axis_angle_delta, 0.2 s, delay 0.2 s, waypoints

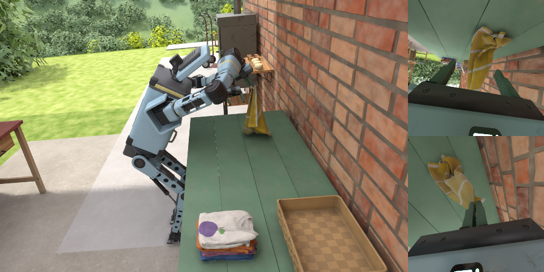R 567 -99 1168, 49 -2 -87, 86 -14 49, 4. L 502 176 964, 19 -82 -54, 98 18 7, 89. Base. Camera 332 -1804 1717, -4 89 -45, 100 0 -9

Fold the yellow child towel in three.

right position: -2.0 -0.6 3.3; rotation: -0.36 -0.59 0.72 5.5; gripper: 0.0
left position: 0.3 -0.4 -0.2; rotation: -0.96 0.29 -0.03 4.9; gripper: 9.1
base: 0.0 0.0 0.0
